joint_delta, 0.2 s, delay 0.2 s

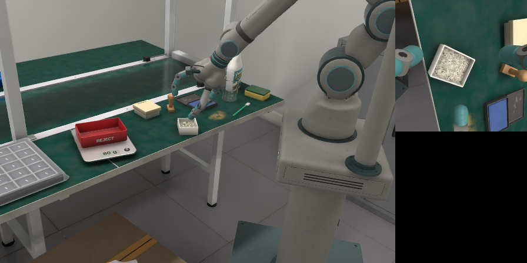R joints 5 -26 43 123 -6 13 70, 462 -111 868, 46 -6 -89, 30 -93 22, 108, tips 0 -64 179, 55 32 178, -55 32 178. Camera 196 1142 1463, 16 -86 -48, -97 -22 6

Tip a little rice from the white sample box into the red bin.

R514621481391531624453473t500514498i484491498m516491498
